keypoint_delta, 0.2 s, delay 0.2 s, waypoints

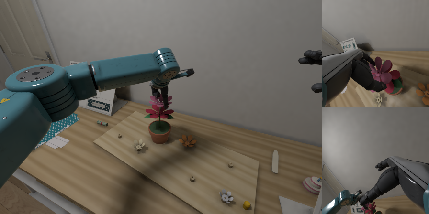R 299 93 275, -88 3 47, 45 -23 86, 96, tips 15 -12 123, 21 106 124, 4 106 125. L 1 309 520, 12 99 8, 46 2 -89, 42, tips 15 -8 124, 15 -86 125, 6 -44 72. Base. Camera 550, 0 54 84, 100 0 0

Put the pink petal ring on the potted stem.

R500500500 L494499510498500506502499498t500498500i500502500m500500499 B500500500
